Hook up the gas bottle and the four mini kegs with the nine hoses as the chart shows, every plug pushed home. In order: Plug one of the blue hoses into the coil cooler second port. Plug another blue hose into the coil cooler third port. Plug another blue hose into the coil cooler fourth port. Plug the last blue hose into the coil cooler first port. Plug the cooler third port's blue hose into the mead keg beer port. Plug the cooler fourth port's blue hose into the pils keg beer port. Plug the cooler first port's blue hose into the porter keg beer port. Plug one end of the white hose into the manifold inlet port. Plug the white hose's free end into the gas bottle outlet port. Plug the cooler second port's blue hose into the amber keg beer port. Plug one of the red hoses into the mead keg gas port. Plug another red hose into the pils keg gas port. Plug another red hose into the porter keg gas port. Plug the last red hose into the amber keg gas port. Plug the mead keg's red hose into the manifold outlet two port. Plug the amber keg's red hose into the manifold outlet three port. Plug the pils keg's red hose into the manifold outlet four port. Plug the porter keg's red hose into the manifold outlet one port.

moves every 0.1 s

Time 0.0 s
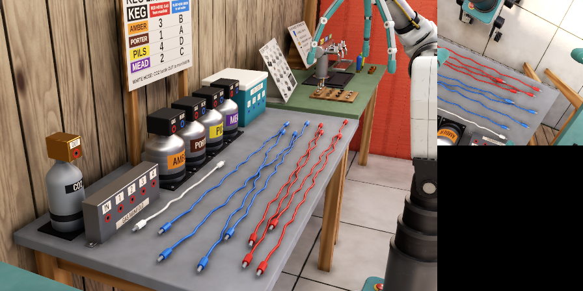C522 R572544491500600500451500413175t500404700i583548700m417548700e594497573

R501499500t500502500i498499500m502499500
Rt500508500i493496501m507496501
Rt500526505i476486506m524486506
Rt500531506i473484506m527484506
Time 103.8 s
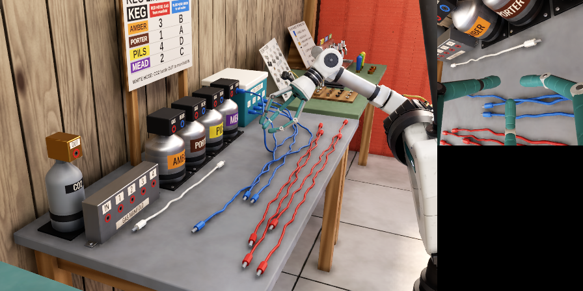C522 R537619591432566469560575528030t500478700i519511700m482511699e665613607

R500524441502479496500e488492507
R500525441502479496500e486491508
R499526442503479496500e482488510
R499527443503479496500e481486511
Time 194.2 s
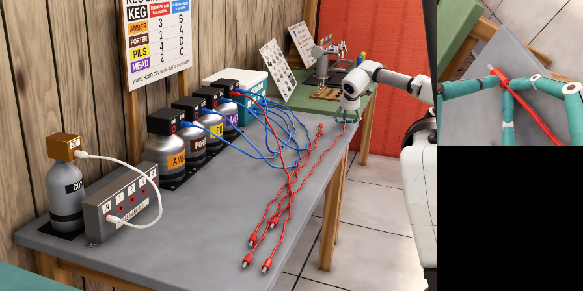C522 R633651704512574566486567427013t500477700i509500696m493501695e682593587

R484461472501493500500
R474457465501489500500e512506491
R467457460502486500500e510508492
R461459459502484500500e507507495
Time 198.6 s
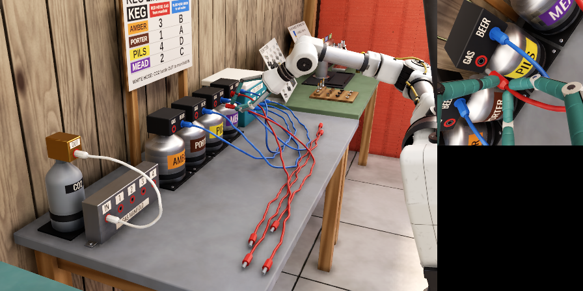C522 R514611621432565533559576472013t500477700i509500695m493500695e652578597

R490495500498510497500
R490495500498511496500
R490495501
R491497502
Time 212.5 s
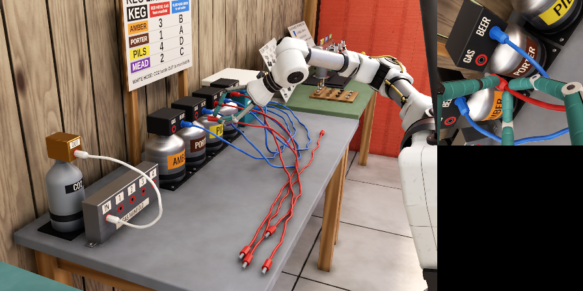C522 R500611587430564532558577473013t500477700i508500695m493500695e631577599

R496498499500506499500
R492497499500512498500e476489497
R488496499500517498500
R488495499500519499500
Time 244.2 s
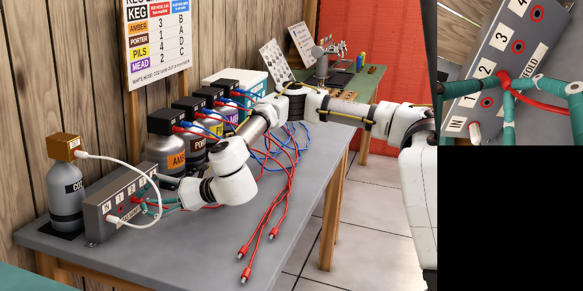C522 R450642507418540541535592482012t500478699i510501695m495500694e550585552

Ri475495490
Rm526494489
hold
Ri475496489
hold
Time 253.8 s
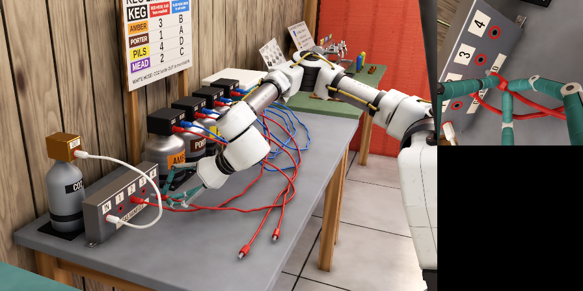C522 R466643515431565532559576473012t500477700i507499695m492500695e561566563

hold
hold
R493496500499506498500e494499492
R486493502498512495500e487500483
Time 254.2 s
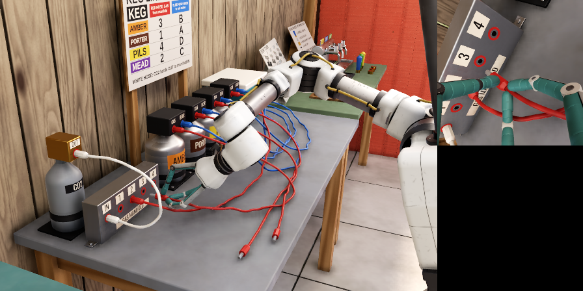C522 R465643515433566534559575471012t500477700i507499695m492500695e560566562

R483493503498512496500e487500483
R487496503
R492498502499503499500
R497498501
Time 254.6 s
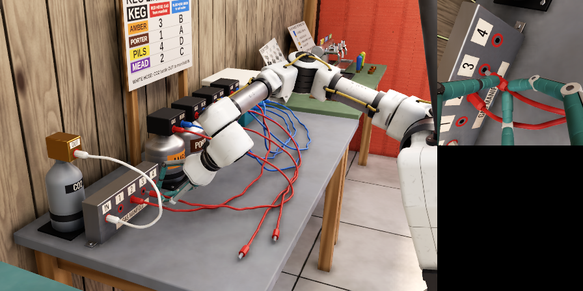C522 R461642517438568538558573464012t500477700i507499695m492500695e557566557

hold
hold
hold
hold
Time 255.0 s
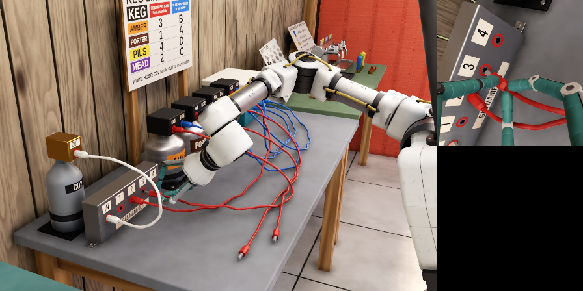C522 R461642517438569538558573464012t500477700i507499695m492500695e557566558

R500498500
R499498501
R497498501
R495498501
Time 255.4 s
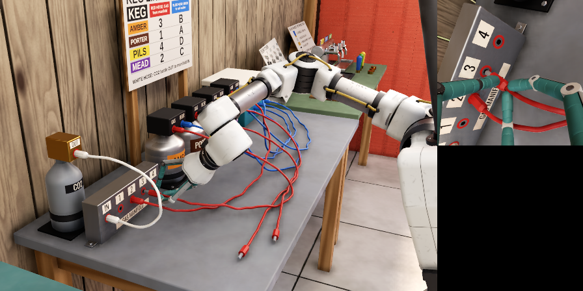C522 R461642517438569538558573464012t500477700i507499695m492500695e557566558

R494498502
R493498502501500501500
R492499503504498506500
R492501503507496511500
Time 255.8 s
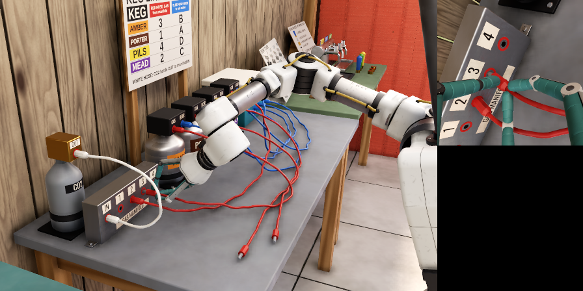C522 R458641518436566539557575466011t500478699i507500695m492501695e557566558

R490501505509495515500
R488501507510495518500i483495493m516494493
R485501508510494519500m517493493
R480499510510494518500i481492492m518491492e497508499
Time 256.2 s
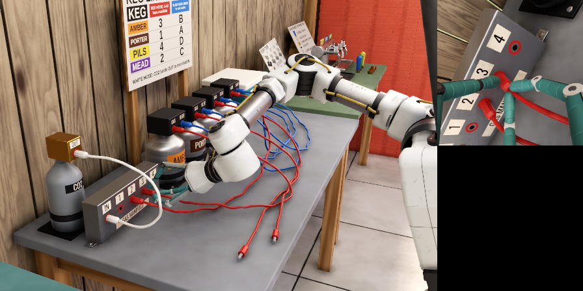C522 R455641520423549540543587478012t500478699i507502695m493503695e557568558

R479498510507496514500i480492492m519490492e497506498
R480497510m520490491e498505499
hold
R482497510
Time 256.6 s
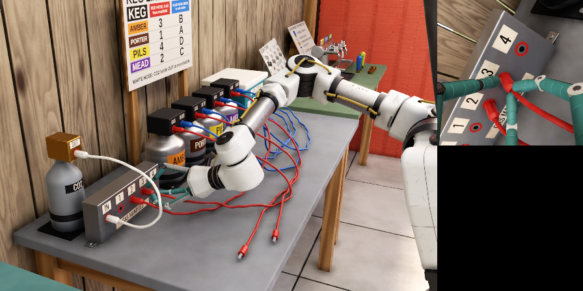C522 R454641520418541540537591482014t500478699i509505693m494506693e556569557

R490498506
R499500502
R505501499
R508501498
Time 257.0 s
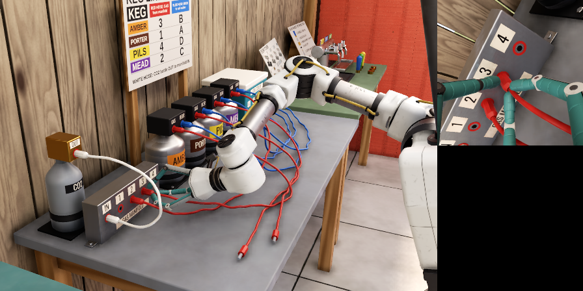C522 R455642520418540540536592482012t500478699i508501694m493502694e556569557

R506499498i479493493m521491491
Ri479493491
Ri479493490m522493490
R502498499
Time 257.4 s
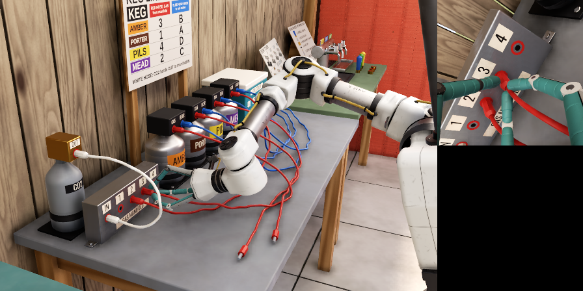C522 R456642520417539540535592483011t500478699i507498695m493499694e556569558

hold
hold
R502498498i514515506m487514506
Ri516518506m484516507
R504498497i517518506m483516507
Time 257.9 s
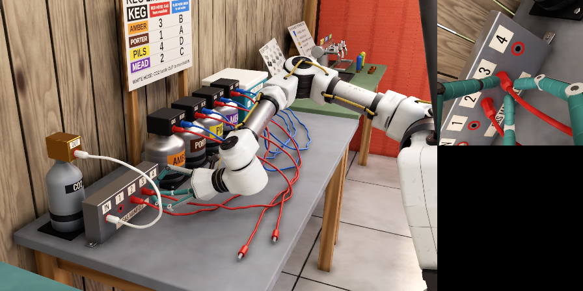C522 R456641520417539540535592483027t500478699i516510699m484509699e556569558

R505497497i504503501m489510503
R509493494i497496499e502494501
R515487492m497503500e504489501
R524481489500496499500m499501500e511483507
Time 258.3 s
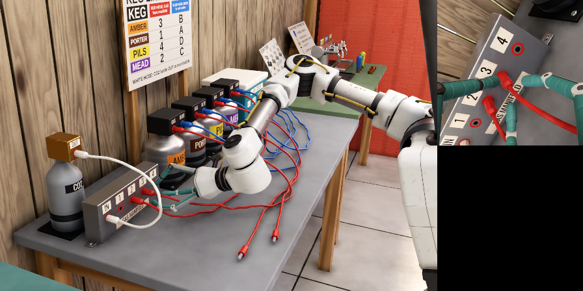C522 R459640519417539540535592483037t500478699i520512700m476517702e557567558

R531475488499491497500m501499499e522479518
R536473490499485496500i499499500m502498499e535474530
R538472492498481495500m505495499e546474538
R539474492498478494500m505495499e554474541
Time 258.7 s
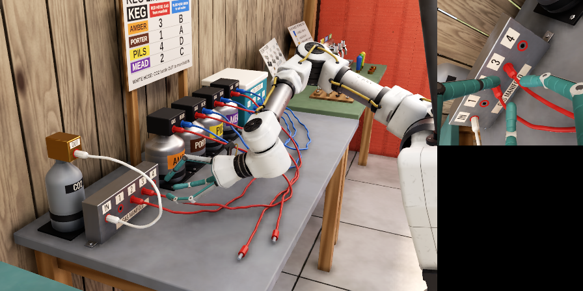C522 R469632515414543528541590487033t500478699i518511700m478514701e566559565

R540475492499476493500e560477541
R541477493499476493500e563480539
R542479494499476493500e566484536
R543482494500476493500e567485531
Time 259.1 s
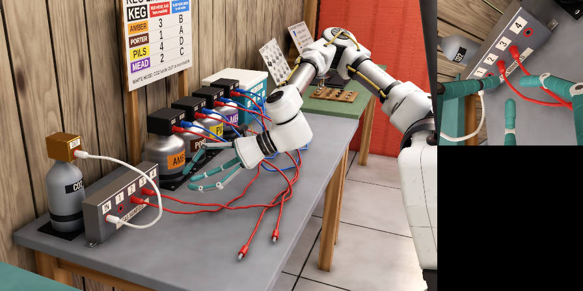C522 R482625511413550505550587498030t500478699i518511700m481511700e586552578

R543483495500476493500e569485526
R544486495501476493500e568486521
R543488497501476493500
R544490497501476494500e564501518
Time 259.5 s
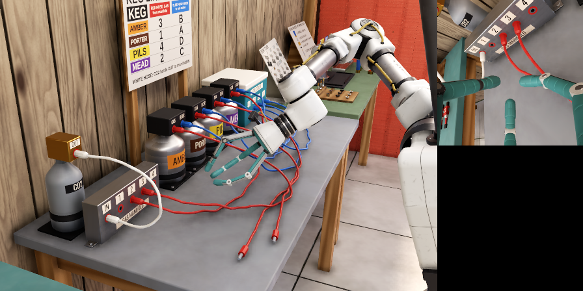C522 R497622509420557483555582513030t500478699i518511700m481511700e608546585

R543492498501476494500e560516521
R542495500501476494500e554538526
R541497501502476494500e548551527
R541501502503475495500
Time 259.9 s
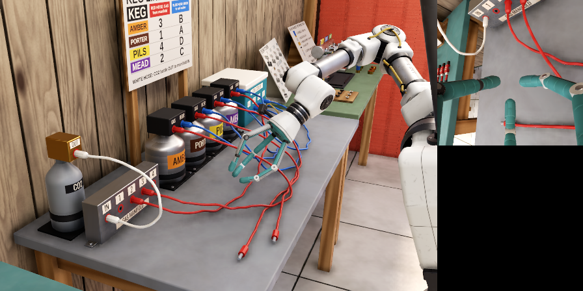C522 R512620508431563464556578529030t500478699i518511700m481511700e626554592

R542505501503475495500
R542508502503475495500
R542510502504475495500
R540513503504475495500
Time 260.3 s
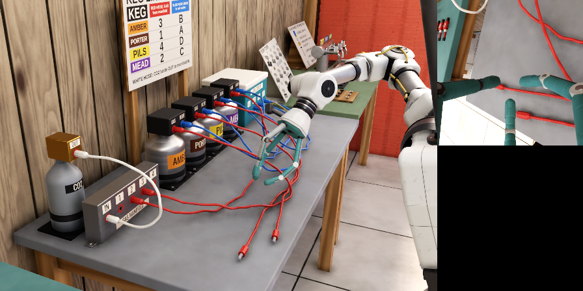C522 R527623509446568450550573547030t500478699i518511700m481511700e637569597

R538516504505476496500
R533518504505478497500
R528517503504481497500
R521518501503487498500
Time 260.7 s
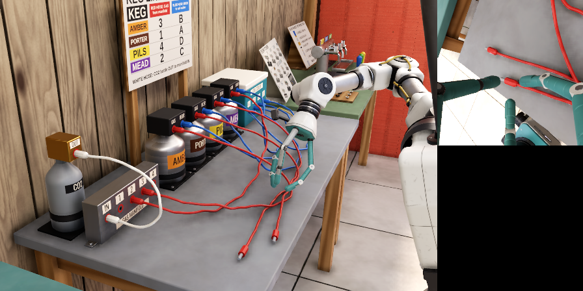C522 R540629510463573442539569561030t500478699i518511700m481511700e642576599

R515517499502492498500
R509512498e507504501
R505506498
hold
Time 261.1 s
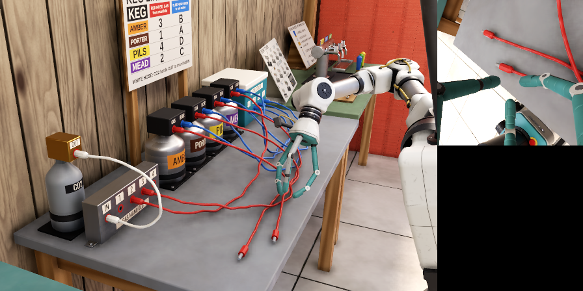C522 R544634510468574441536567565030t500478699i518511700m481511700e643578599

hold
hold
R490503482
R481507467
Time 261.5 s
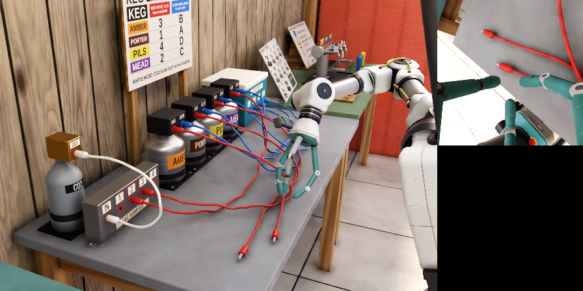C522 R543634509468574441536567565030t500478699i518511700m481511700e641577599

R476511459
R478514462e453488497
R486526474
R493538486
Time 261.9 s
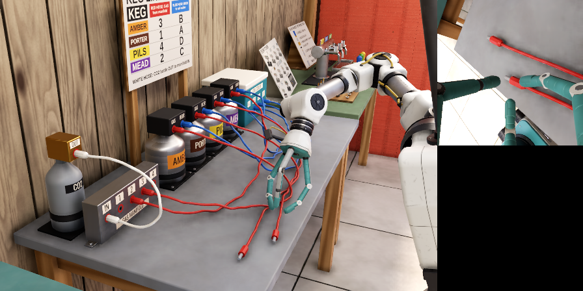C522 R536639497469574441536567565030t500478699i518511700m481511700e625573598

R498542495
R501536498
R501525499
R501515498
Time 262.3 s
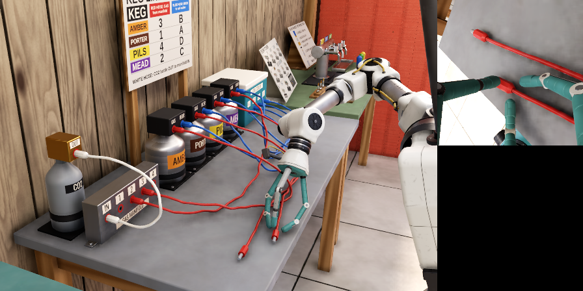C522 R536652496468574441536567565030t500478699i518511700m481511700e621578599

hold
R501503499501500500500
Ri501504501m499504501
R500502498
Ri502506501m499506501
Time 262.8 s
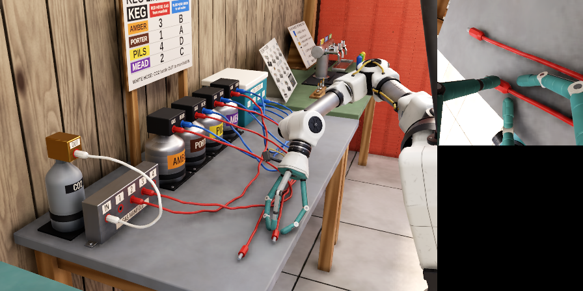C522 R536653496468574441535567565027t500478699i518507699m482507699e621578599

Ri502507501
Ri475489491m525490491
Ri475489490
hold
hold
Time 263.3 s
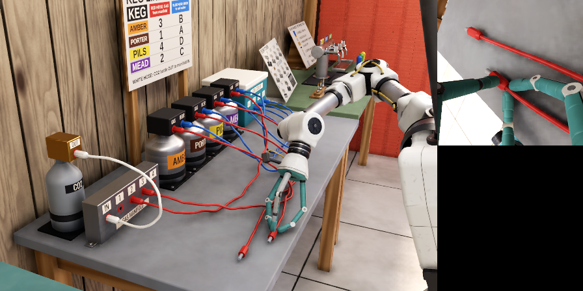C522 R535654496468574441536567565013t500477700i508500695m492501695e620578598

Rm515496494
hold
hold
hold
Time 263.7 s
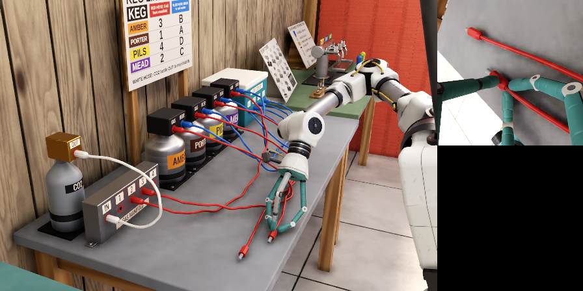C522 R535654496468574441536567565013t500477700i508500695m492500695e620578598

hold
hold
R499490499
R497480500500501500500
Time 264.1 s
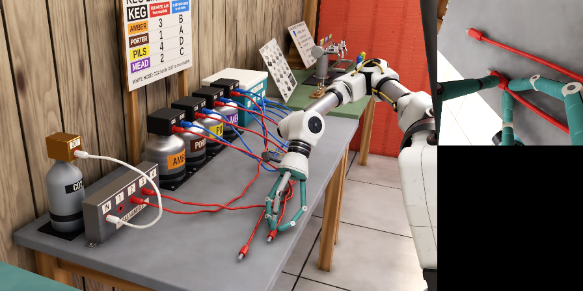C522 R535653496468574441536567565013t500477700i508500695m492500695e620578598

R492468502500507501500e510485499
R488462504499513501500e513477498
R483457507499519501500
R479456509498522501500
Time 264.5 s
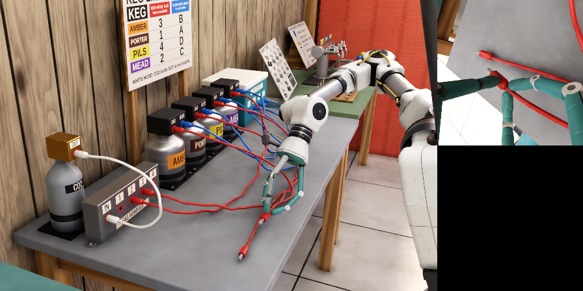C522 R530640499459574446544568559013t500477700i508500695m492500695e623571598

R474456510498524502500
R472458510498525502500
R469461512499525502500e499459486
R466463513499525502500e494458483
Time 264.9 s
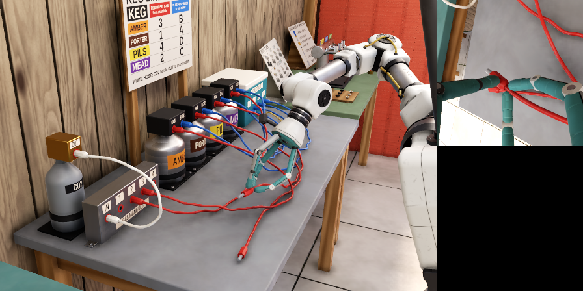C522 R520627504444572458557570543013t500477700i508500695m492500695e624559594

R463466514499525502500e490460482
R461469514499525502500e484468483
R459475515499525502500e479471482
R456480516499525503500
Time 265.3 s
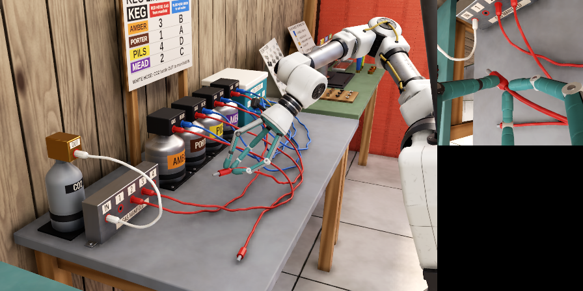C522 R506618510433570474565571525013t500477700i508500695m492500695e619546588

R455487517500525503500
R454495517500525503500e462486481
R454505516500525503500e456493481
R455515516500525503500e451498480
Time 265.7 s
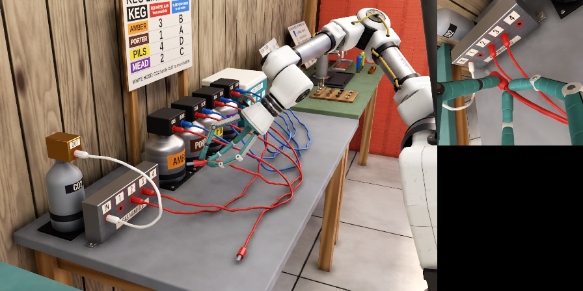C522 R490617518427568494568573506013t500477700i508500695m492500695e607539580

R459524514500525503500e448499476
R463531512500525503500e445503473
R468538509501525503500e443508472
R472541507501524503500e443515472
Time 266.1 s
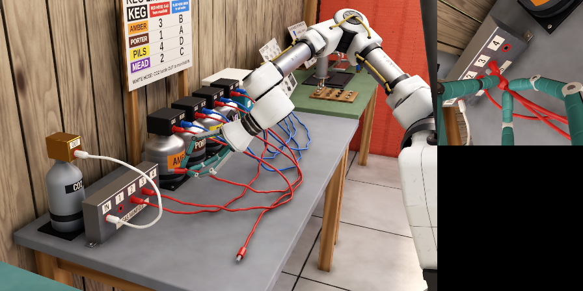C522 R478628523426566514565575487013t500477700i508500695m492500695e589539572

R477539505501522502500e447518472
R482536503501520502500e454519475
R487530502501515502500e465518481
R491525501501510501500
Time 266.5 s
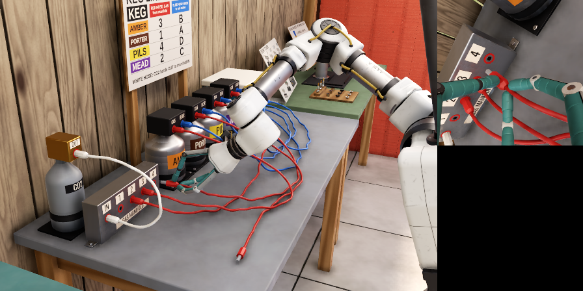C522 R472640526430565530559576475013t500477700i508500695m492500695e573545563

R495516501
hold
hold
hold
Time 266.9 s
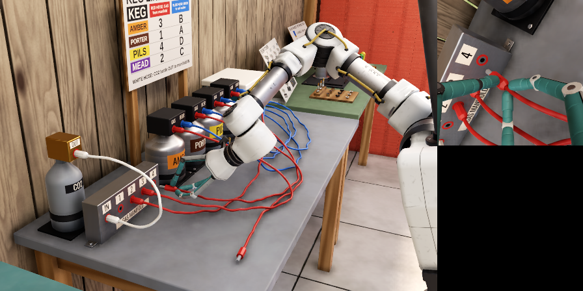C522 R471643527431564532559577474013t500477700i508500695m492500695e569547561

hold
R494497500499507499500
R488496502498512498500
R486496502498511498500
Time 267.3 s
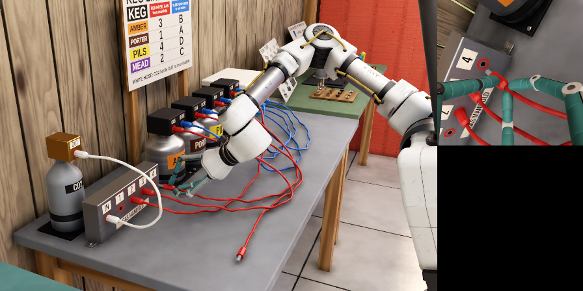C522 R469642527434566537557575468013t500477700i508500695m492500695e567548559

R488498503499507498500
R493498502
hold
hold
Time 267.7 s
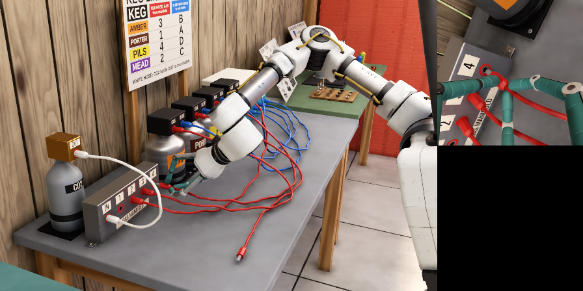C522 R467642529436567539557574465013t500477700i508500695m492500695e565549558

hold
R500498499
R499498499
R497498500
R495498501
R494498502
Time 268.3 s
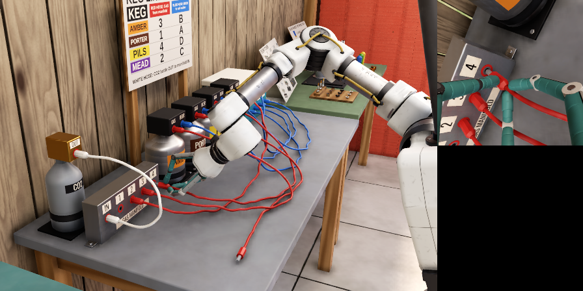C522 R466642529436567539557574465013t500477700i508500695m492500695e565549558

R493498503501500501500e498501499
R492499503503498505500e497500498
R492500503506497510500
R490501504509495514500
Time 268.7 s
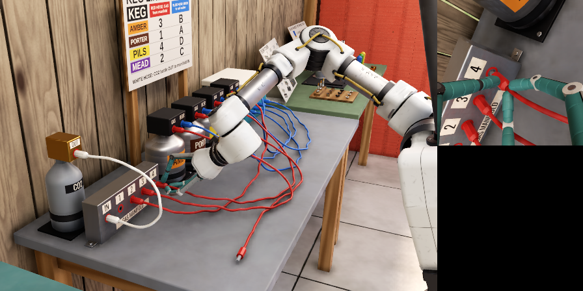C522 R463642530432561540553579469012t500478699i508501695m493501695e565549557

R487501507510495517500i484496494
R484500508509495518500
R480499510509495517500i483494494m517494493
R479498510506496513500i481492492m519491492
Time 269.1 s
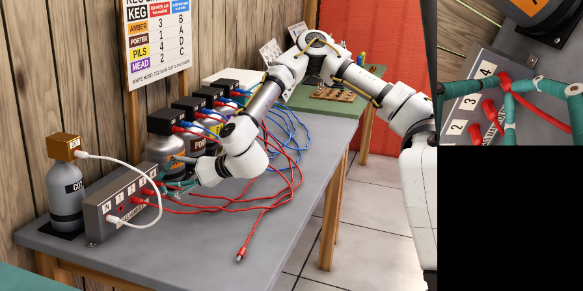C522 R460641532420545540540590480013t500478699i508503694m493504694e562552556

R481498509504498508500m520490491e494508497
Re497504499
R483496508
R491498504
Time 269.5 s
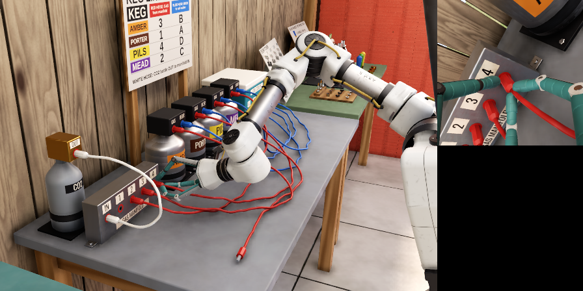C522 R459641532418541540537591482014t500478699i509505693m494506693e561553555

R500500500
R505501498
R508501497
R506499497i480493493m521492491
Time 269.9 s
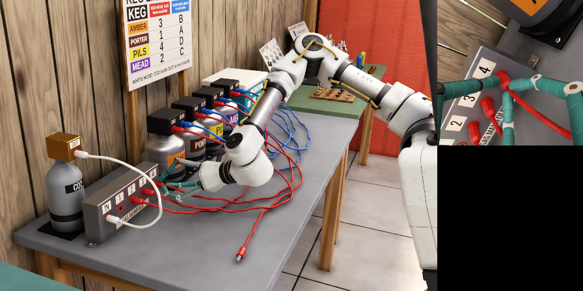C522 R461642531418540540536592482012t500478699i508500694m493500694e561554556

R504498497i479494492m521493490
Re500498499
R502498498m522494490
hold
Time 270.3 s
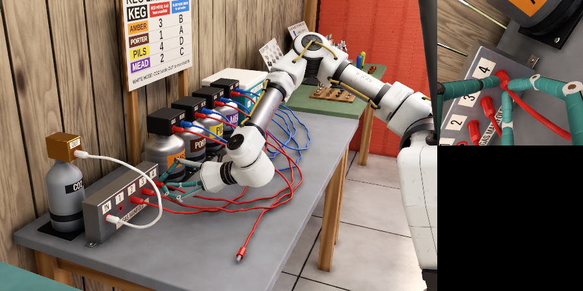C522 R461642531417539540535592483012t500478699i508499694m493500694e561553556

hold
R502498498i513514506m486513506
R503498498i515517507m484516507
R504498497i517517507m483516506
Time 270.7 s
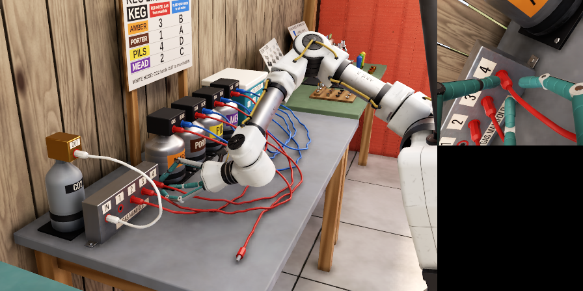C522 R462642531417539540535592483032t500478699i520513700m481512700e561553555

R504497497i504503501m489509503
R506491496i497496499m494505501
R509482494m497502500
R514470492500500499500m500500499e514479501
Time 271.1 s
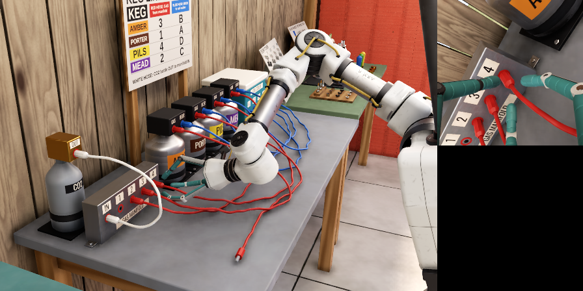C522 R464639530417539540535592483037t500478699i520512700m475517701e562551556

R521459489i499499499m501499499e520470501
R528451486499500498500m503497499e527464502
R534448484499500497500m505495499e531463502
R539449482499500497500e534463503
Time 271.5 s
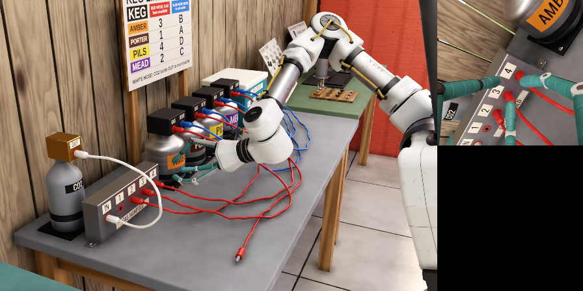C522 R473623526418542540537591482032t500478699i519511699m479513700e570540556

R544450479499500497500m503497499e534465501
R547455477499500497500e534467500
R547460478499500497500e532472499
R545467479499500497500e529476498
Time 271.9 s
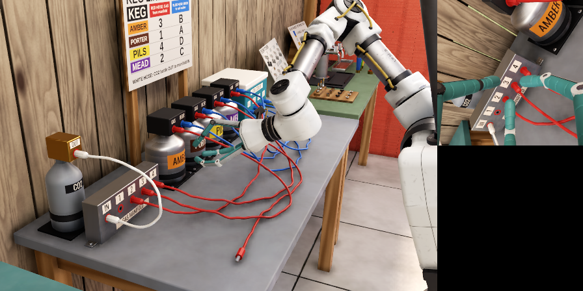C522 R488609519419545539540589481031t500478699i519511699m481511699e581528555

R541474480e523482499
R534481483499501498500e514493505
R526487487e506503510
R516492492e501507510
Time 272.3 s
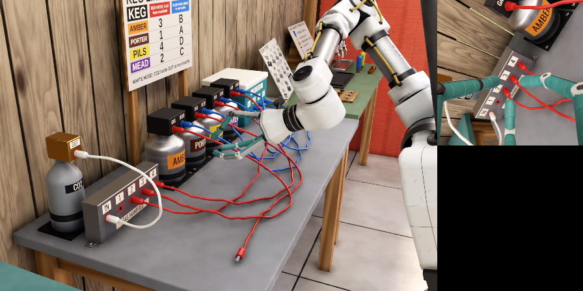C522 R499603514421547539542588479031t500478699i519511699m481511699e587524556

hold
hold
hold
hold
B499498504
